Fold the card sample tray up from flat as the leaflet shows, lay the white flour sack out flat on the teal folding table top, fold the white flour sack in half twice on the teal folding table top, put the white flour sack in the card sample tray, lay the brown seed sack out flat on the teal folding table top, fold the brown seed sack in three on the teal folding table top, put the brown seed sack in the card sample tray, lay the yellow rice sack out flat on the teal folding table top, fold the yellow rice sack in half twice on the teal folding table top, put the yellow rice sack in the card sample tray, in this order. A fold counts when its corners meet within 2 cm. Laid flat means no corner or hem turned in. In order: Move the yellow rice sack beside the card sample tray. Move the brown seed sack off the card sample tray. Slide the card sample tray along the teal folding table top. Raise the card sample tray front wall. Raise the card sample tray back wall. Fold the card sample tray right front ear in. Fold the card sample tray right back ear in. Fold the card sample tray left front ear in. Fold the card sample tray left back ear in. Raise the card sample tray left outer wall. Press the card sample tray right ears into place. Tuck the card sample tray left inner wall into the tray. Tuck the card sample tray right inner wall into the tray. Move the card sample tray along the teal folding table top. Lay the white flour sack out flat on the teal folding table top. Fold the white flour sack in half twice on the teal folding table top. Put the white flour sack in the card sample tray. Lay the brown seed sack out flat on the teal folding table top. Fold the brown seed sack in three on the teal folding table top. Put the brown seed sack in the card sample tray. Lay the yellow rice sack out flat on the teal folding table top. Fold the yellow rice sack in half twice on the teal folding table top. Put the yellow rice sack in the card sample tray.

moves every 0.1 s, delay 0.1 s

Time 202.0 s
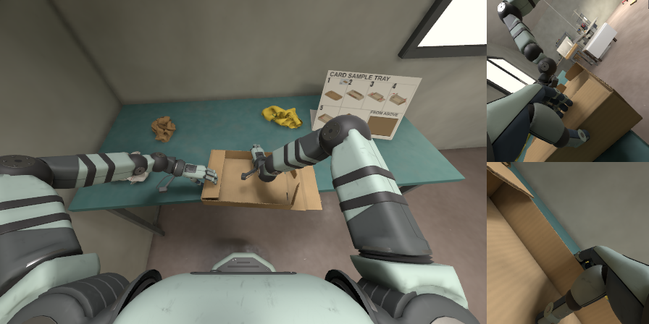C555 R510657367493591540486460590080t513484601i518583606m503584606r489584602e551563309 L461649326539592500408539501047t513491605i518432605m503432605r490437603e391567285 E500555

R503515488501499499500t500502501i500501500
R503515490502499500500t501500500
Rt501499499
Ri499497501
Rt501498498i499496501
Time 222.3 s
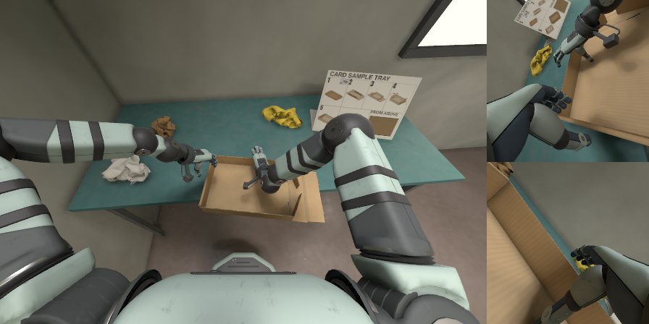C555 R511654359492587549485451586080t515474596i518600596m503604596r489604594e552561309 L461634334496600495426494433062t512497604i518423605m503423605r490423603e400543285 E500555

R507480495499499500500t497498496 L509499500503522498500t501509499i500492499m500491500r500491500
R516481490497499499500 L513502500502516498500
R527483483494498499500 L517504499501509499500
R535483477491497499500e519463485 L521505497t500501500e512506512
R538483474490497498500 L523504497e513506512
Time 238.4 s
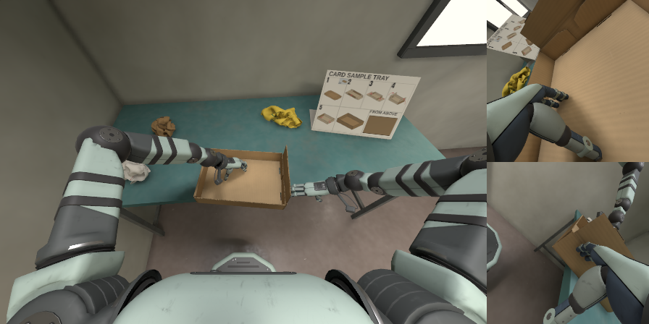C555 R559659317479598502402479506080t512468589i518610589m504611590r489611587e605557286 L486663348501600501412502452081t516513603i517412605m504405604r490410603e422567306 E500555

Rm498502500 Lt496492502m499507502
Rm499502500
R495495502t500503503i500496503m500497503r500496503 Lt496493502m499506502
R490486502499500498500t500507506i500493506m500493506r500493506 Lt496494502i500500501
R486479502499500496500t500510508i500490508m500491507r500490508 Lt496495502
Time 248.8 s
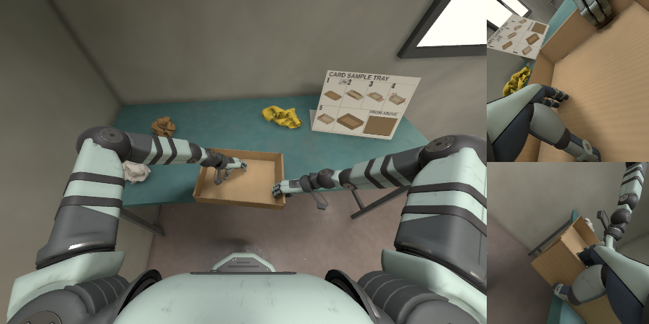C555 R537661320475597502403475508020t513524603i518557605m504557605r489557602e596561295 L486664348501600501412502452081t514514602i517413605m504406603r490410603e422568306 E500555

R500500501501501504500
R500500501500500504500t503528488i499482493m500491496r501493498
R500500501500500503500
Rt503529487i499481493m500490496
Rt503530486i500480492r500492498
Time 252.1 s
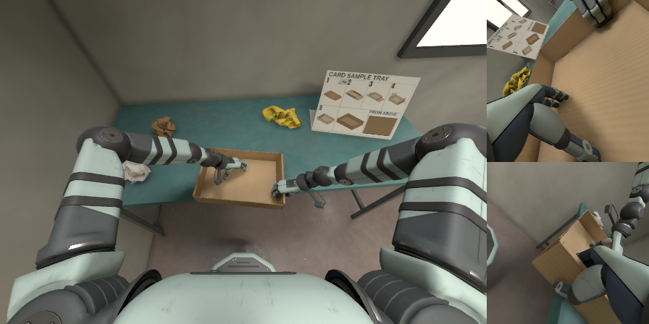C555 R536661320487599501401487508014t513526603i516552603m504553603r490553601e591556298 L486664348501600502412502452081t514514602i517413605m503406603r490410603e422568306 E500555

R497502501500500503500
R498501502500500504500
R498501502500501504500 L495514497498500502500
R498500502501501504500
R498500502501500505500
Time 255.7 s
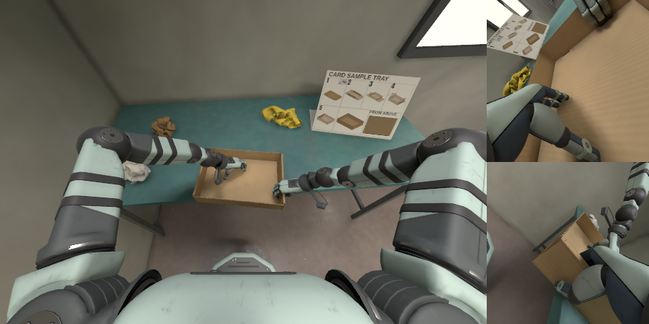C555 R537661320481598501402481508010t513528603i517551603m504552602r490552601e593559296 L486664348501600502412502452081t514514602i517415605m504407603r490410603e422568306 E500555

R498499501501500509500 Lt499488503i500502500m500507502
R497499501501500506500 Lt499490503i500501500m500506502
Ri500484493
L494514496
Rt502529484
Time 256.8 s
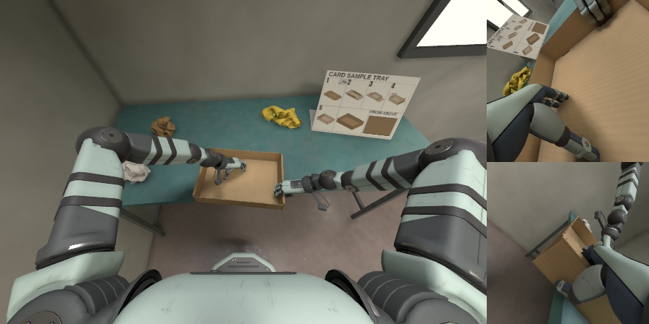C555 R537662320474596502404474509009t513529602i518551604m504552603r489552601e596562295 L486664348501600502412502452081t513513602i517413605m503406604r490410603e422568306 E500555

R496501501500499495500i498487494 Lt499492502
R496501501499500495500m500496499e496496502 Lt499490503i500501500m500506502
R496501500499500496500 Lt499488504i500503501m500507502
R497501501500500496500i498486494 Lt500486504
R497501501500499495500 Lt500488503
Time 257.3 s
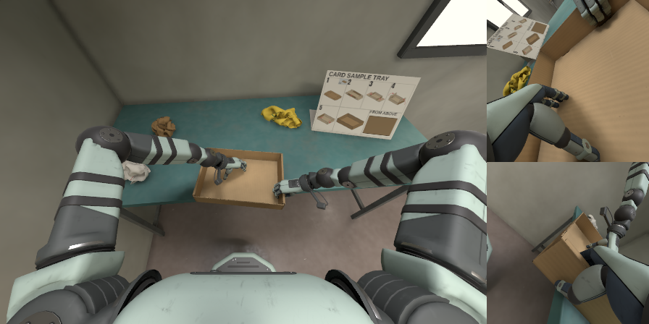C555 R537661320482598502402482509009t513529602i518551603m504551603r489551601e594559296 L486663348501600502412502452081t513513602i517413605m503406603r490410603e422568306 E500555

R497502501499500495500t503534482i499481493m500491498r501493498 Lt500491503i501501500m500506502
R497502501499500495500i500480492 Lt500493502i501500500
Rt503535481i501479491 Lt499492502
Rt504536479i502480490
Ri501482491m501495498r501495498 Lt499491503i500501500
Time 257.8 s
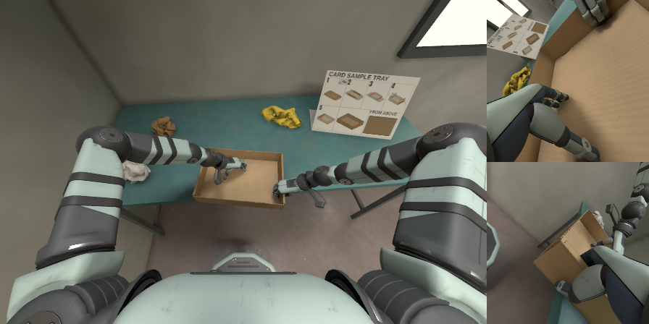C555 R537661320489599501401489508006t512529603i515548603m503548603r489549600e591556298 L486663348501600502412502452081t513513602i517414605m503406603r490410603e422568306 E500555

Ri499485493 Lt500488503i500502500m500507502
Rt504535479i498484492m500493497r501495498 Lt500486504i500503501
Ri497485493m500492497 Lt500487504i501502501
R497501499500500499500t503536479i495486494 Lt500488503i501501500
R496501500500500497500i498482492r500495498 Lt500489503
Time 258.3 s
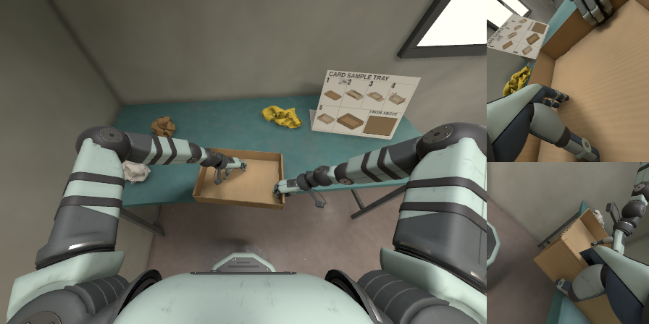C555 R537661320489599501401489508003t513531603i518547603m503547603r490547600e591556297 L486663348501600502412502452081t513513602i517414605m503407603r490410603e422568306 E500555

R496502501499500495500i501479489 Lt500491503i501500500m500506502
R496502501499500494500i500480490 Lt500493503i501499500
R496502501499500494500i498482490 Lt500494503i501498500m500505502
R497502501500500494500 Lt500494502
R497503500500500494500 Lt500495502i501499500m500505502
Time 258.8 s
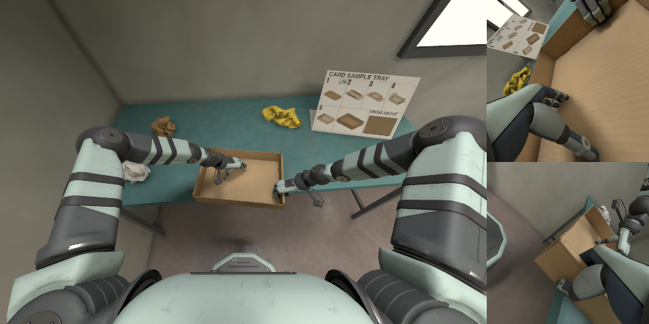C555 R537661320498600500400498509003t512531603i518546604m504547603r489547600e587553299 L486663348501600502412502452081t513513602i517414605m503406603r490410603e422568306 E500555

Rt504537478i497484492
R498502500 Lt500492503i501500500m500506502
R498502500499499499500t504537477i497486493m500494497 Lt500491503i500501500
Lt500492502
Lt500493502m500505502
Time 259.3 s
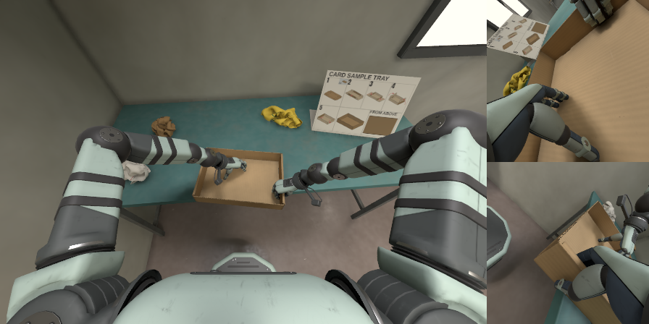C555 R537661321503600500400503509003t513530604i520546604m504546603r489546600e584551300 L486663348501600502412502452081t513513602i517413605m503406603r490410603e422568306 E500555

R498502500500500500500t503529485i499487494m501495498r500498499 Lt500495502i501499500
R498501501t501511496i501495498m500498499r500499500
R498499501t501500500i502500500m500501500r500501500
R498497501t500499500i501501500 Lt500494502
R499496500i501501500m500501500r500501500 Lt500492502i500501500m500506502
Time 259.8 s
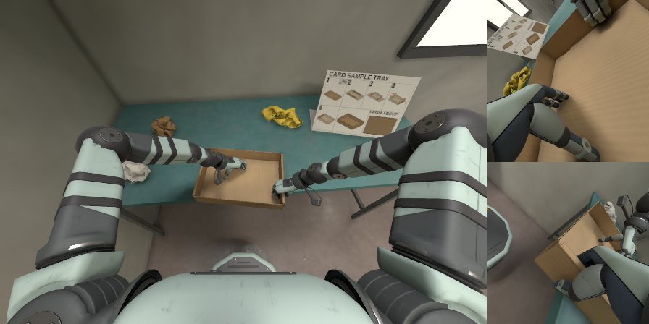C555 R537661320503600500400503508006t513529604i518547604m503547603r489547600e584550300 L486663348501600502412502452081t513513602i517413605m503406603r490410603e422568306 E500555

R499495500t500501499i500501500m500501500r500501500 Lt500491503
R499495500t500499499i501503500m500503500r500503500
R499495500t500494500i500508501m500507501r500508501
R499494500500501500500t500490500i500512501m500511501r500511502 Lt500493502
R500487500499505498500t500488500i499514501m500513501r500512502 Lt500494502i501500500m500505502
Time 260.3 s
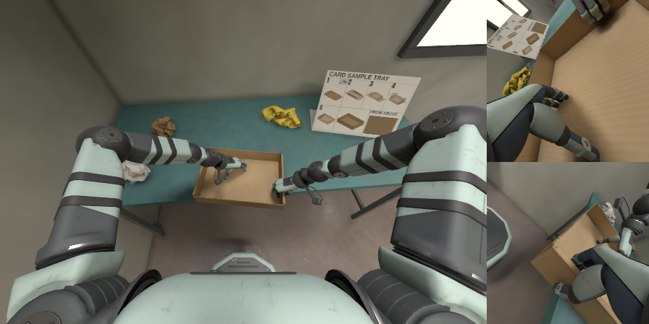C555 R537658320503600500400503508014t512525604i518551604m503551604r489551600e584548299 L486663348501600502412502452081t513513602i517413605m504406603r490410603e422567306 E500555

R500479500499509496500t500491500i499511500m500511501r500511501 Lt500495502i500499500
R499475500499511495500i500506500
R500475500499511495500i500502500 Lt500495502
R500475500499511495500
R500477501499511496500 Lt500496501
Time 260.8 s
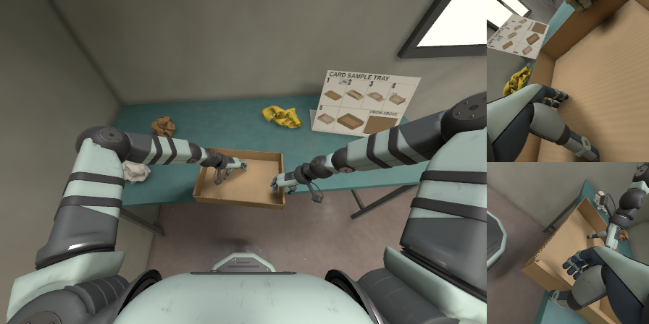C555 R537647320509600498403510524040t512513604i518566605m503565605r489566602e584537293 L486663348501600502412502452081t513513602i517412605m504406603r490410603e423567306 E500555

R499485501499507497500 Lt500494502
Lt500492502i500501500m500506502
Lt500489503i500503501m500507502
Lt500488503
Lt500489503
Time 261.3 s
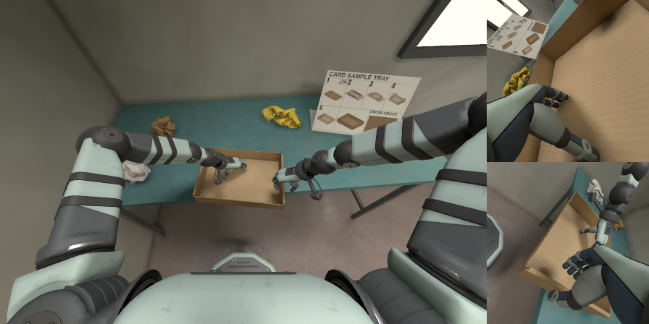C555 R537641320513599496407514534041t512512604i518566605m503566605r489566602e582531290 L486663348501600502412502452081t513513602i517413605m503406603r490410603e423567306 E500555

Lt500488504
R500500504500506500500 Lt500485504i500504501m500508502
R501500509500518501500
R501500512501525501500 Lt500487503
R501500513501527501500e501502501 Lt500489503i500502501m500507502
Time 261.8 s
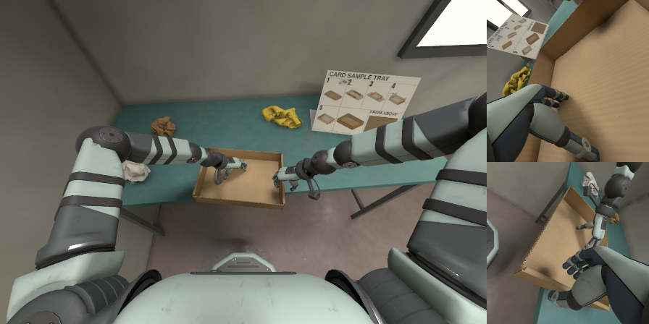C555 R537641322512599494412513545041t512512604i518566605m503566605r489566602e583531290 L486663348501600501412502452081t513513603i517414605m503406603r490410603e423567306 E500555

R501501514501528500500e498501503 Lt500491503i501501501
R501501513501528500500 Lt500492502m500506502
R501501513501528500500 Lt500491503
R501501512501528501500
R501503510501522501500 Lt500489503i500502500m500507502
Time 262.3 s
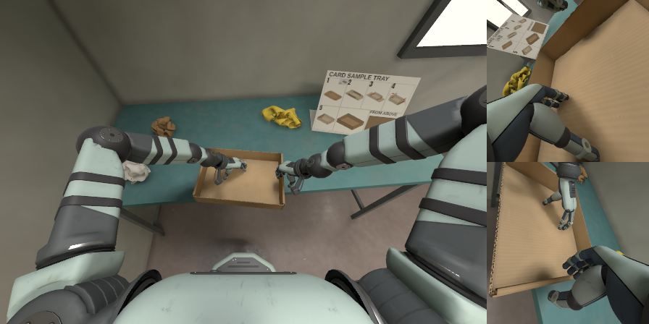C555 R538641329507599491446511584041t512512604i518566605m503566605r489566602e580531291 L486664348501600502412502452081t513513602i517414605m503406603r490410603e423568306 E500555

R501507506500512500500
R500511503500505500500 Lt500490503i500501500
R500513502
R500514501
R500514500
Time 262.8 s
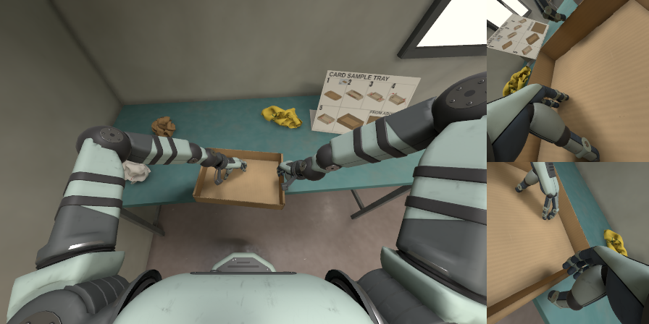C555 R538645332503599490466510594041t512512604i518566605m503566605r489566602e575534295 L486664348501600502412502452081t513513602i517415605m503406603r490410603e423568306 E500555

R500514497
R501513496m500505503 Lt500492502i501500500m500506502
Rm500505504 Lt500493502i501499500
Rm500506505r501501500
Lt500491503i500501500
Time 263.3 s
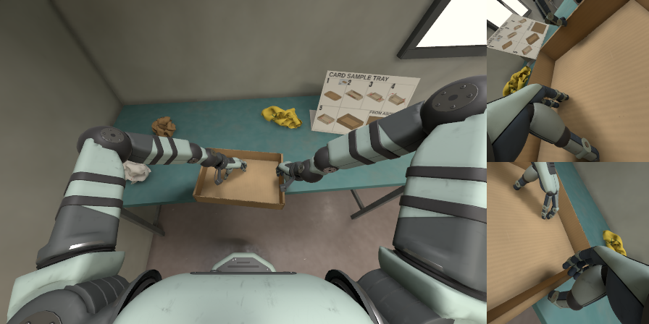C555 R538647334503600494467507594038t512512604i518566605m503561601r489565602e575536297 L486664348501600502412502452081t513513602i517414605m503406603r490410603e423568306 E500555

Rm500508506r501502501 Lt500489503i500503501m500507502
hold
Rm500510507 Lt500491503i500502501
Rm500511507 Lt500492502i500501500m500507502
R502503496m500513507r501503500 Lt500491502i500502500
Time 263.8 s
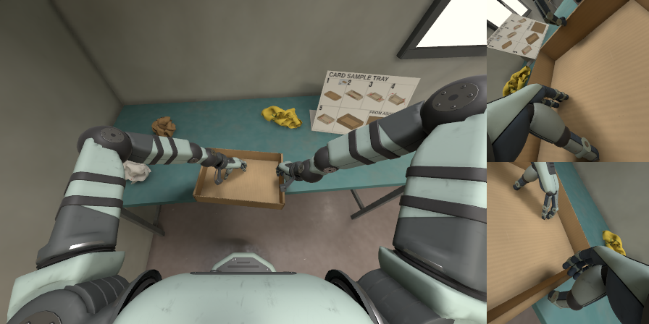C555 R538647334503600494467507594038t512512604i518566605m503561602r489565602e575536298 L486664348501600502412501452081t513512603i517413605m503406603r490410603e423568307 E500555

R502490496m500514507
R502478498r500500499 Lt500490503
R500469500498500500500m500503500 Lt500486504i500503501m500508503
R499473499m500494497 Lt500484504i500503501
Rm500492496
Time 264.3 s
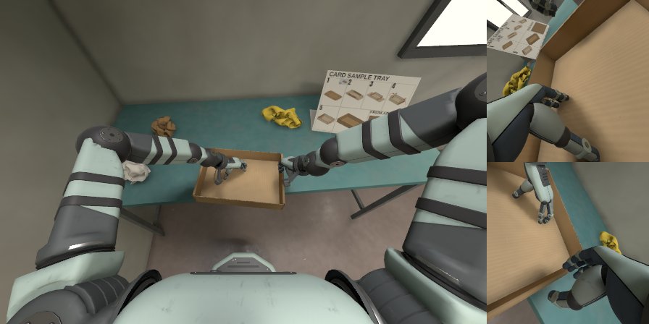C555 R538636332503600491466510594044t512512604i518566605m503573608r490567602e575528291 L486663348501600502412502452081t513513602i517415605m503406604r490410603e423568306 E500555

R500497501 Lt500488504i500502501
Lt500490503i501501501m500507502
Rm500499500 Lt500492502i501500500
Lt500494502m500506502
L495513496t500489503i500502501m500509502r500507500
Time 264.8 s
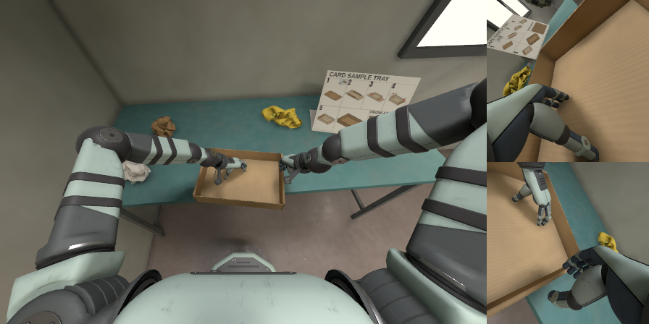C555 R538634332503599490466510594041t512512604i518566605m503566605r490566602e576525289 L486664348501600502412502452081t513512603i517414605m503406604r490410603e423568306 E500555

L495507496t500474505i500511503m500514502
L495499496t501456502i500521503m500519502
L496489497t502448498i499526503m500522502
L499479498t503454494i499521500m500515500r500502500e495487497
L500465499t503474488i500515495m500511498e491479494
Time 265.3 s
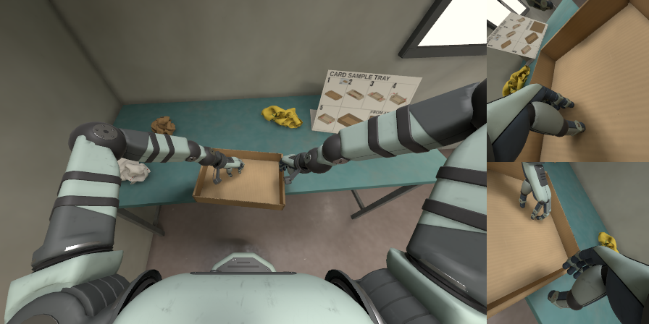C555 R538634331503599490466511594041t512512604i518566605m503566605r490566602e576525287 L485660346499600500412499452026t514469605i517437609m503426606r490417602e422564304 E500555

L500464498t498514501i501504497m500516500r500525500
L499481498t498525504i501495498m500509500r500521500
L500495498t498527505i501490500m500502500r500512499
Lt499518501i500489500m500494500r500497499
Lt500514500i500489500m500490500r500492500
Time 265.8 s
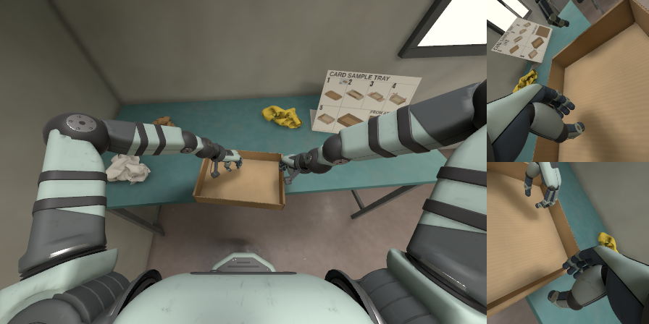C555 R538634331503599490466510594041t512512604i518566605m503566605r490566602e576525288 L485649346500600500412500452029t513480604i518439605m503439605r490437602e419557302 E500555

R500499499 Lt500512500i500489500m500489500r500490500
R500499498 Lt500512500i500489500m500489500r500489500
R500498498 L499497499t500512500i500489500m500489500r500489500
R499497500 L498492500
R499498500500499500500 L496484499500501500500
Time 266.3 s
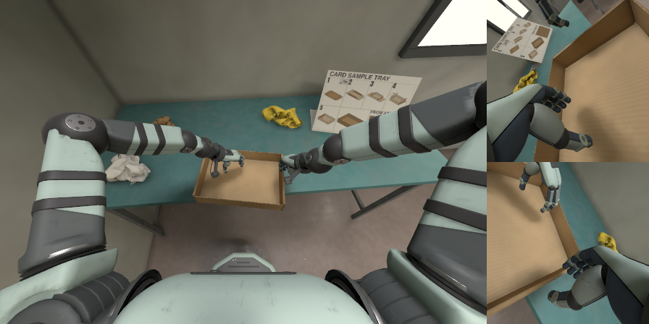C555 R538634331503599490466510594041t512512604i518566605m503566605r490566602e576525287 L485649346500600500412499452065t513499605i518422605m503422605r490421603e419556302 E500555

R499500499501496500500 L492475497500502500500
R499501497501489501500 L483476495500505500500
R499502495502479502500 L473485492500510500500
R499503496502472503500 L467494490500512500500
R499504496502470503500 L465498490500513500500
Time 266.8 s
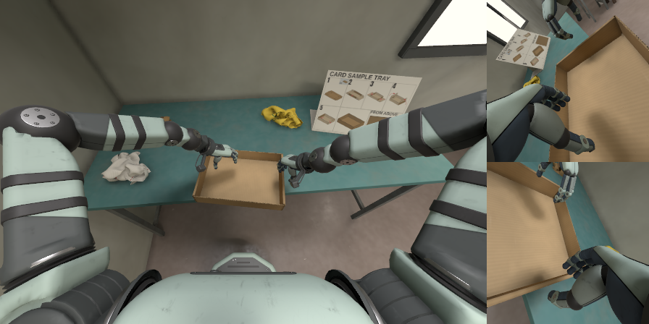C555 R538634330504600493445508583041t512512604i518566605m503566605r490566602e581526286 L476639344500600500408500462070t513502604i518420605m503420605r490419603e413549297 E500555

R500504495502470503500 L463499490500513500500
R500504495503471503500 L462499490500513500500
R499503496503471503500 L463499489500513500500e483501488
R500504495502470502500 L463499489500513500500e484501488
R500503496502477502500 L471499491500510500500
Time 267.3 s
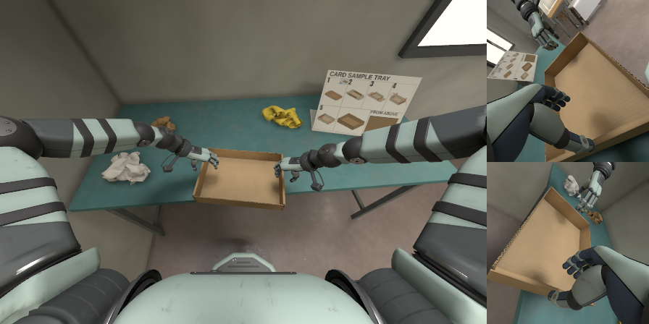C555 R538637329501600499409502541041t512512604i518566605m503566605r490566602e588533286 L456638338500600500401500486070t513502604i518420605m503420605r490419603e401548289 E500555

R500501498501489501500 L486499496
hold
hold
hold
hold
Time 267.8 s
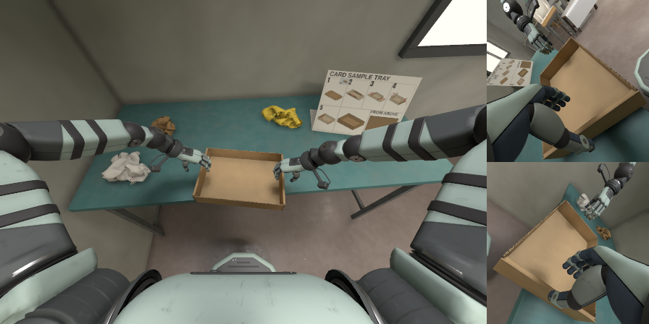C555 R538637328500600500404500527041t512512604i518566605m503566605r490566602e588534288 L450638336501600500400501492070t513502604i518420605m503420605r490419603e399547286 E500555

R500500498
R500499497 L499499498
hold
hold
hold
hold
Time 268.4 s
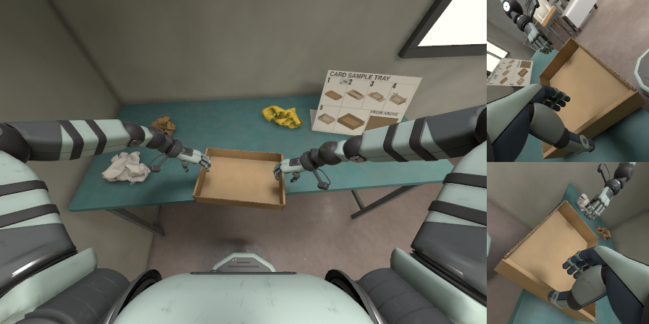C555 R538637328500600500404500527041t512512604i518566605m503566605r490566602e588534288 L450638336500600500400500492070t513502604i518420605m503420605r490419603e398547286 E500555

R500509499 L500509499t500496500i500503500m500503500r500502500
R500519499 L500519498t500493500i500507500m500507500r500506500
R500522499 L500522499t500490500i500510500m500510500r500509500
R500521499 L500521499t500489500i500511500m500511500r500511500
R500519498 L501519498t500495500i500502500m500501500r500507500
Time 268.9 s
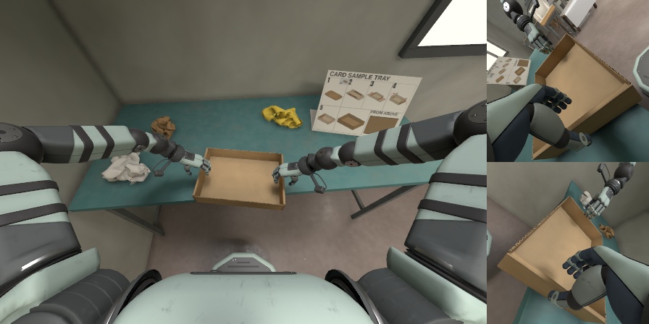C555 R538645327500600500404500527041t512512604i518566605m503566605r490566602e588538291 L450646336500600500400500492054t513494605i518428605m503428605r490426603e399551288 E500555

R500518498 L501518498t501481498i500510499m500505499r500506500
R500517498 L500517499t500499500i500502500m500503500r500501500
R500516499 L500516499t500501500m500502500r500502500
R500509500 L500509499t499505500i500499500m500502500
Lm500501500
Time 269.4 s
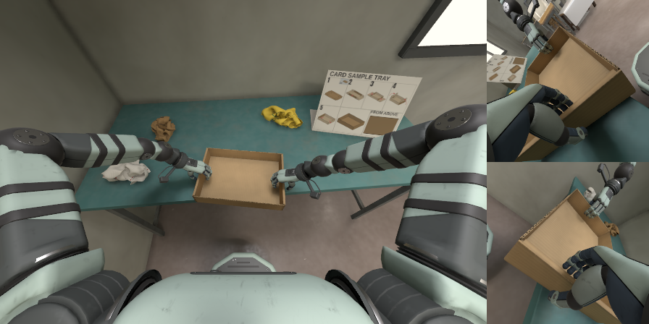C555 R538655327501600500404501527041t512512604i518566605m503566605r490566602e587546295 L450655336500600500400500492041t513487604i518434605m503433605r490433603e401557292 E500555

L500499499
hold
hold
R500500499
Rt500503500i500497500m500497500r500497500 Lt500497500i500503500m500503500r500504500
Rt500505500i500495500m500495500r500495500 Lt500495500i500505500m500505500r500506500
